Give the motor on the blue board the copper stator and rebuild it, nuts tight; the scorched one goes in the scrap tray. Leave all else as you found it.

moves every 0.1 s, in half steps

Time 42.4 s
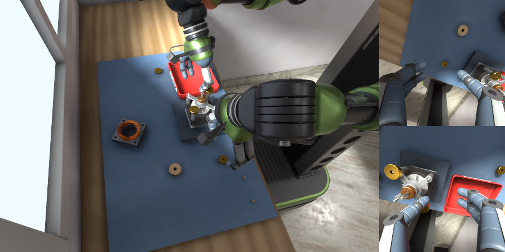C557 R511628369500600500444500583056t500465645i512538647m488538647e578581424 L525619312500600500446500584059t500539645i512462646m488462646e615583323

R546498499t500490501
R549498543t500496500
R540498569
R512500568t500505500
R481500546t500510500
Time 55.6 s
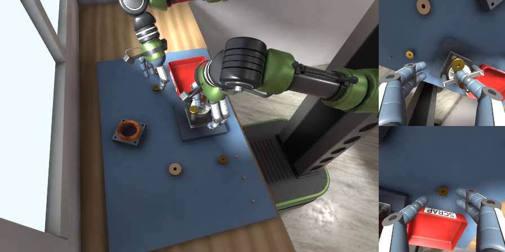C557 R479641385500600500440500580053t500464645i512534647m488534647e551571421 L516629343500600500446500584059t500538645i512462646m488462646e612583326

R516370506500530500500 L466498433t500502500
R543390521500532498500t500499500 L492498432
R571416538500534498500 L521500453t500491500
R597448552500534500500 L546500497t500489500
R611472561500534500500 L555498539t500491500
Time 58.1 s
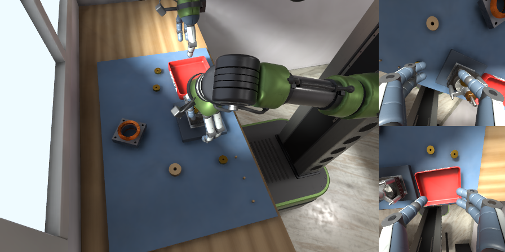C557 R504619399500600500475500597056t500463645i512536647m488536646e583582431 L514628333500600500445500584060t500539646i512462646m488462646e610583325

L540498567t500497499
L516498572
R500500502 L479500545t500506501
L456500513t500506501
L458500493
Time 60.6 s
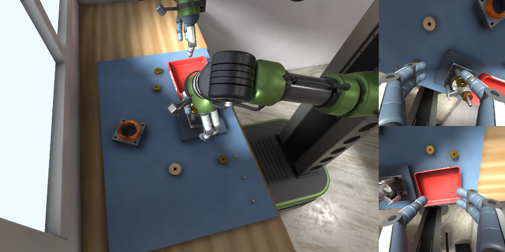C557 R504619399500600500475500597056t500463645i512536647m488536646e582582431 L512628333500600500445500584065t500544646i512462646m488462646e608582325

L555498539t500492499
L542498567t500495499
L516498572t500501500
L483500542t500505501
L460500501t500505501
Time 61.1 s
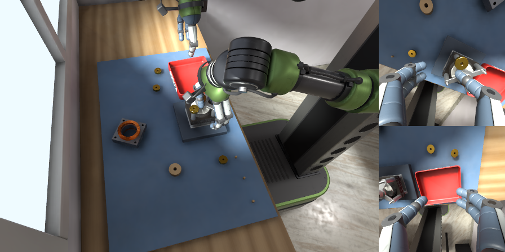C557 R504619399500600500475500597056t500463645i512536647m488536646e583582431 L518628343500600500446500584056t500535645i512462646m488462646e613583326

L457500457t500504500
L466498433t500503500
L494498432
L523500455t500493500
L546500499t500494500
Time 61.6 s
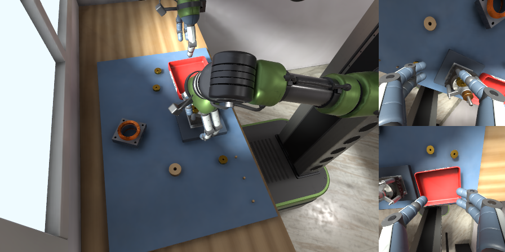C557 R504619399500600500475500597056t500463645i512536647m488536646e582582431 L513628333500600500446500584062t500541645i512462646m488462646e608582325

L551498541t500497500
L536498565t500501500
L512500570
L479500539t500507501
L458500501
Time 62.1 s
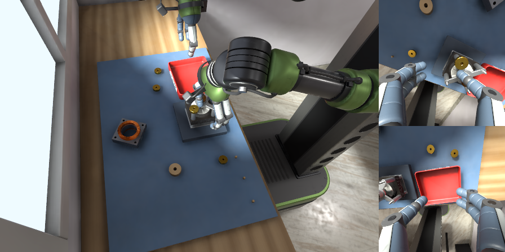C557 R504619399500600500475500597056t500463645i512536647m488536646e582582431 L518628343500600500446500584058t500537645i512462646m488462646e613583326

L457500459t500502500
L468498433
L496498434
L525500455t500492500
L546500501t500493500
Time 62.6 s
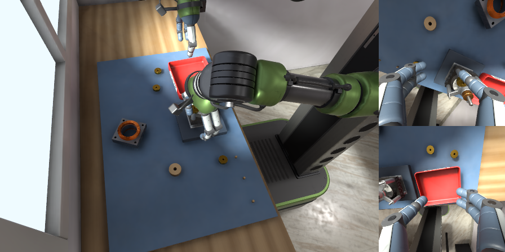C557 R504619399500600500475500597056t500463645i512536647m488536646e583582431 L513628333500600500446500584061t500540645i512462646m488462646e608582325

L551498539t500497500
L534498565
L510500568t500503500
L477500543t500505501
L454500513t500495500i500504500m500504500
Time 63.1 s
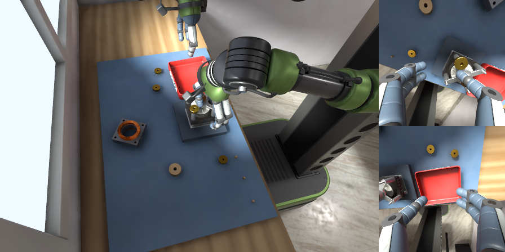C557 R504619399500600500475500597056t500463645i512536647m488536646e582582431 L518628343500600500446500584057t500537645i512462646m488462646e613583326

L454502505t500488500i500512500m500512500
L464504511t500495500
L476504519t500501499i500511500m500511500
L483504522t500499499i500498500m500498500
L490502516t500489498i500503499m500503499
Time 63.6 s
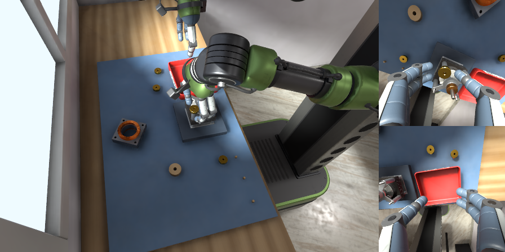C557 R504619399500600500475500597056t500463645i512536647m488536646e582582431 L510629346500600500446500584042t500533645i512474646m488474646e605582327

Lt500483497i500506498m500506498
Lt500496501i500504501m500504501
Lt500496501i500506501m500506501
L502498500t500501501i500500501m500500501
Lt500495499i500502499m500503499
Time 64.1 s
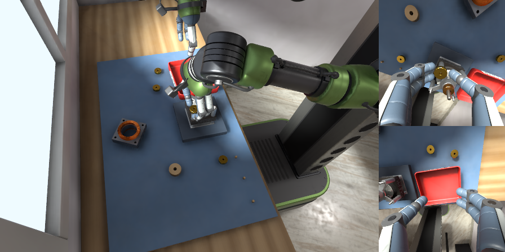C557 R504619399500600500475500597056t500463645i512536647m488536646e582582431 L509629347500600500446500584026t500521645i512479646m488479646e605582327

Lt500498501i500503500m500503500
Lt500497501i500504500m500504500
Lt500497501
Lt500496500i500504500m500504500
Lt500499500i500501500m500501500
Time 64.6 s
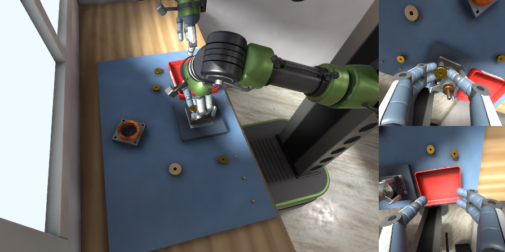C557 R504619399500600500475500597056t500463645i512536647m488536646e582582431 L509629347500600500446500584017t500517646i512482646m488483646e605582327

Lt500496498i500503499m500502499
Lt500492496i500506498m500505498
L502498500500496500500t500489495i500508497m500507497
L502498500500484500500m500507498
L502496500500468500500t500491497i500509497m500507498
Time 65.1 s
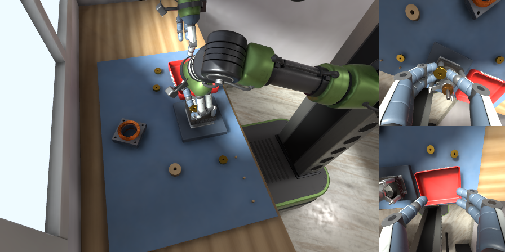C557 R504619399500600500475500597056t500463645i512536647m488536646e582582431 L509629347500600500442500581014t500515644i512483646m488484646e605582327

L502494500500458502500
L502492500500456502500
L502492498500468502500i500508497
L502490498500482500500
L502488500
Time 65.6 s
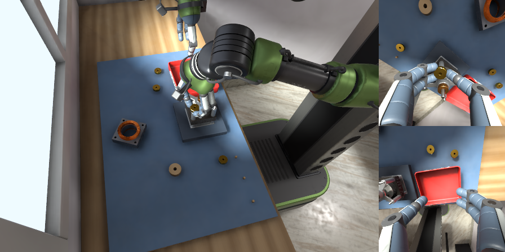C557 R504619399500600500475500597056t500463645i512536647m488536646e583582431 L509628347500600500424500565014t500515644i512484646m488484646e608582327

L502484500
L502486500
L502488500
L502492500
L502494500
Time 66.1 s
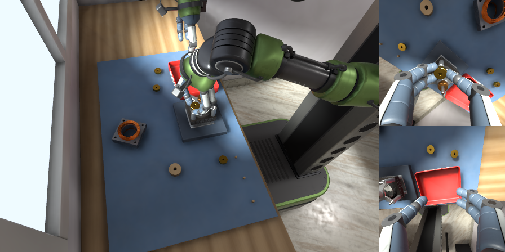C557 R504619399500600500475500597056t500463645i512536647m488536646e582582431 L509625347500600500424500565014t500515644i512484646m488484646e608582327

hold
hold
hold
R509498474 L507490478
R515498446 L513484452
R524496413 L522482419
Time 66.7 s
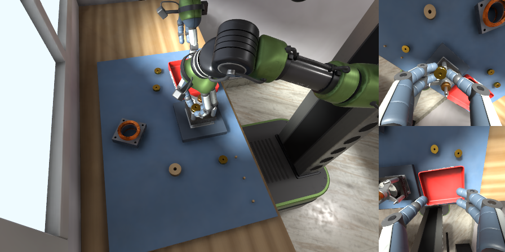C557 R505619394500600500475500597056t500463645i512536647m488536646e583582430 L510624343500600500424500565014t500515644i512484646m488484646e608582327

R531496393 L529490397
R533494381 L529502383
R535496377 L529518385
R535496377 L524550407
R535498381498502500500 L518580432
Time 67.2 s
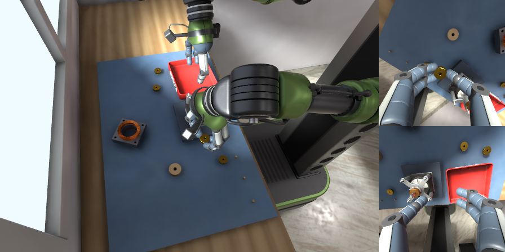C557 R512618370500600501475499597056t500463645i512536647m488536646e582582426 L515628321500600501424500565014t500515644i512484646m488484646e613583324

R531500397 L511606464
R524504417 L506612484
R515504448 L504602496t500490497i500509497m500508498
R509502474 L504582500
L502560502m500508497
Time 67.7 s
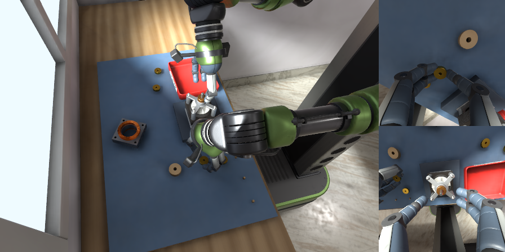C557 R515619356500600500476500597056t500463645i512536647m488536646e580581422 L516649317500600500424500565014t500515645i512484646m488485646e614583324

L502544502
L502526502
Lt500492497i500508497m500506498
Lt500494498i500506498m500504499
Li500507498m500505498
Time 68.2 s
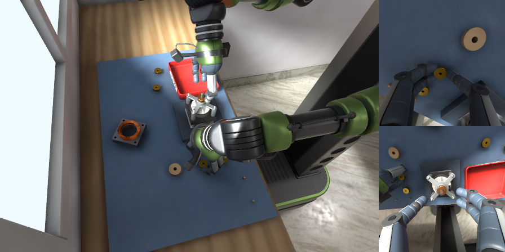C557 R515619356500600500476500597056t500463645i512536647m488536646e580581422 L516653317500600500424500565014t500515645i512483646m488484646e613583324

Lt500493497i500508497
Lm500507497
R500512502 Lt500491496i500510496m500508497
R498534502
R496554502
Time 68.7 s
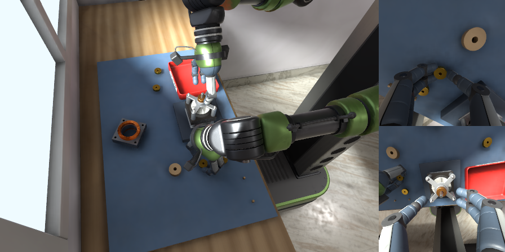C557 R515622356500600500476500597056t500463645i512536647m488536646e580581422 L516653317500600500424500565014t500515644i512484646m488485646e613583324

R498558502
R500552502
R502542500500498502500
R502530500
hold
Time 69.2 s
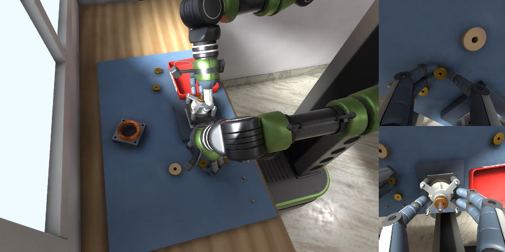C557 R515632356500600500475500597056t500463645i512536647m488536646e581582422 L516653317500600500424500565014t500515644i512484646m488485646e613583324

hold
hold
Rt500508500i500492500m500492500
Rt500512500i500488500m500488500
Rt500505500i500496500m500496500
Rt500504499i500496499m500497499
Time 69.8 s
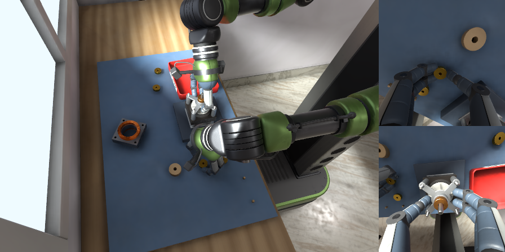C557 R515632356500600500475500597041t500471645i512529647m488529646e581582422 L516653317500600500424500565014t500515644i512484646m488485646e613583324

Rt500507498i500495499m500495499
Rt500511497i500492498m500492498
R502494502
R502484502t500510497i500491498m500491498
R500470502t500510498
R500452500
